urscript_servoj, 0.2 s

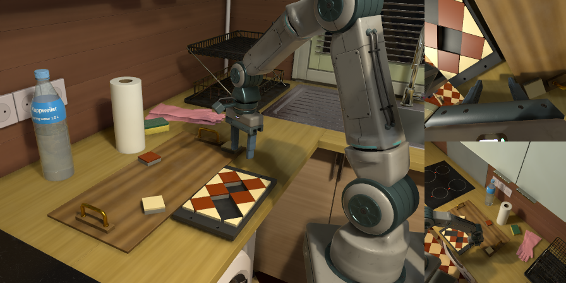R joints 42 16 -7 115 3 49 -94, 344 -319 67, 0 1 -100, 68 -74 -1, 58. Torso joints 488. Base. Camera 320 667 559, 10 -90 -43, -99 -12 2
servoj([0.7363, 0.2803, -0.1266, 2.0146, 0.0510, 0.8552, -1.6327])
rq_move(121)
set_torso([0.488])
set_base([0.000, 0.000, 0.0000])

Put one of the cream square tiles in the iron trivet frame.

servoj([0.7971, 0.3895, -0.1088, 1.8527, 0.0459, 0.8987, -1.8069])
set_base([0.000, 0.000, -0.0003])
